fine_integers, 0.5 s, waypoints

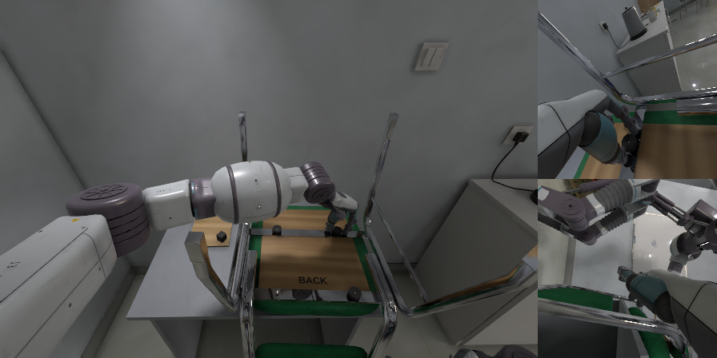R 441 -319 696, 62 69 -37, -61 72 33, 0, tips 83 118 98, 33 101 130, 7 105 137. L 737 -226 837, 0 -1 -100, -55 84 0, 5, tips 2 -40 153, 42 -75 155, 9 -56 87. Base. Head 0 35. Camera 227 0 1400, 81 0 -58, 0 -100 0
44091,-31933,69610,-4828,19778,7846,0,8290,11795,9833,3313,10108,12953,717,10502,13707,73669,-22599,83705,8949,-30085,76,473,216,-4020,15343,4153,-7499,15500,881,-5567,8746,0,0,0,13,6187

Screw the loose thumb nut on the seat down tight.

44079,-31928,69627,-4830,19776,7845,0,8366,11800,9864,3347,10124,12993,721,10519,13712,73634,-22612,83730,8941,-30088,84,0,2201,-4331,15160,2445,-7146,15311,881,-5568,8671,3,0,0,9,6192
